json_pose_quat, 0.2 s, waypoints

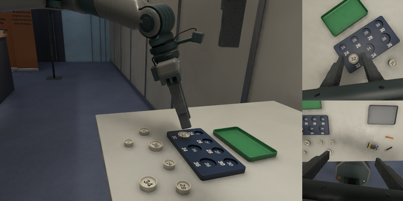R 597 87 285, 0 0 -100, 0 -100 0, 128. L 635 399 65, 33 -9 -94, -28 -96 0, 48. Camera 457 -109 294, 15 93 -32, 99 -15 4
{"right": {"position": [0.597, 0.087, 0.285], "rotation": [0.001, 1.000, 0.000, -0.001], "gripper": 0.128}, "left": {"position": [0.635, 0.399, 0.065], "rotation": [0.023, 0.974, -0.140, 0.175], "gripper": 0.048}}

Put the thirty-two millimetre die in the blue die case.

{"right": {"position": [0.597, 0.087, 0.286], "rotation": [0.001, 1.000, 0.000, 0.000]}, "left": {"position": [0.622, 0.402, 0.113], "rotation": [0.024, 0.974, -0.139, 0.177]}}
